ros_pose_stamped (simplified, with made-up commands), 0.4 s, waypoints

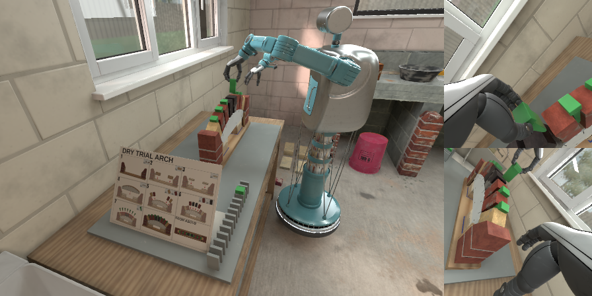R 475 -300 294, 22 6 -97, 75 62 21, 88, tips 15 -5 125, 21 99 126, 4 98 125. L 581 21 397, 3 12 -99, -98 20 0, 31, tips 15 -23 124, 21 -68 125, 4 -69 125. Base. Camera 446 1346 709, 14 -85 -50, -99 -15 -2
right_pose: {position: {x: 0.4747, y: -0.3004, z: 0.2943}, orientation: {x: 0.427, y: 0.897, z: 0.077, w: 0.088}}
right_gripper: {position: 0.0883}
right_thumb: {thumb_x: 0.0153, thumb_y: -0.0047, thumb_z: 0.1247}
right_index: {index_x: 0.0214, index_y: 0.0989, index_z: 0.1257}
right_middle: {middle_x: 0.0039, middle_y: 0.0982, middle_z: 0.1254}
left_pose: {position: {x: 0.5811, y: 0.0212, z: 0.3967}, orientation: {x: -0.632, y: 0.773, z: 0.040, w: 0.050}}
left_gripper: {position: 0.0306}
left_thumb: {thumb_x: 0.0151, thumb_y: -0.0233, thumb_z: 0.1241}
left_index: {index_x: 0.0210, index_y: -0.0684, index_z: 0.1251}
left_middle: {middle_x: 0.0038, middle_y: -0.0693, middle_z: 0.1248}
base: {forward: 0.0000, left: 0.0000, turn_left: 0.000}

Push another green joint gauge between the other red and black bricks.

right_gripper: {position: 0.0882}
right_thumb: {thumb_x: 0.0153, thumb_y: -0.0046, thumb_z: 0.1248}
right_index: {index_x: 0.0213, index_y: 0.0989, index_z: 0.1257}
right_middle: {middle_x: 0.0040, middle_y: 0.0984, middle_z: 0.1254}
left_pose: {position: {x: 0.5796, y: 0.0311, z: 0.3567}, orientation: {x: -0.633, y: 0.772, z: 0.041, w: 0.045}}
left_gripper: {position: 0.0155}
left_thumb: {thumb_x: 0.0171, thumb_y: -0.0443, thumb_z: 0.1181}
left_index: {index_x: 0.0204, index_y: -0.0543, index_z: 0.1211}
left_middle: {middle_x: 0.0041, middle_y: -0.0624, middle_z: 0.1227}
base: {forward: 0.0000, left: 0.0002, turn_left: 0.000}
